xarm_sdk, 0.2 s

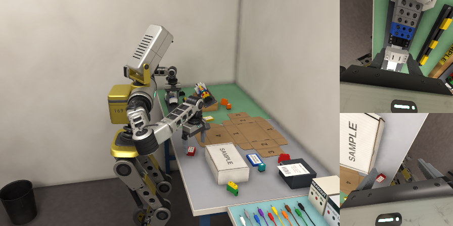R 310 -301 175, 0 0 -100, -67 -74 0, 110. L 192 482 67, 0 0 -100, 98 19 0, 56. Base. Camera 261 -1443 896, -4 90 -44, 100 3 -4
right.set_servo_cartesian([310.2, -301.2, 175.4, -179.9, 0.0, -42.4])
right.set_gripper_position(850)
left.set_servo_cartesian([192.3, 481.6, 67.0, 180.0, -0.2, 101.1])
left.set_gripper_position(432)
base.move(0.0, 0.0, 0.0)

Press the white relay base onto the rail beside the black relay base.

left.set_servo_cartesian([192.4, 482.9, 44.0, 179.8, -0.9, 100.6])
left.set_gripper_position(355)
